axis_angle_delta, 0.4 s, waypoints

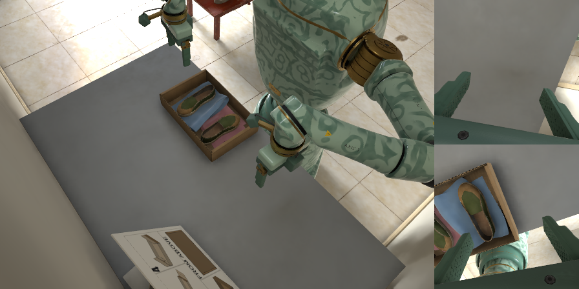R 412 -190 182, 0 1 -100, -12 -99 -1, 90. L 450 287 190, 0 0 -100, -100 0 0, 90. Base. Camera 801 499 926, -33 -41 -85, -80 60 2

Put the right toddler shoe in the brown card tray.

right position: 0.5 -7.4 2.9; rotation: -0.05 0.00 -1.00 9.1
left position: -0.7 -0.3 0.8; rotation: -0.02 0.94 -0.35 0.1
base: 0.0 0.0 0.0
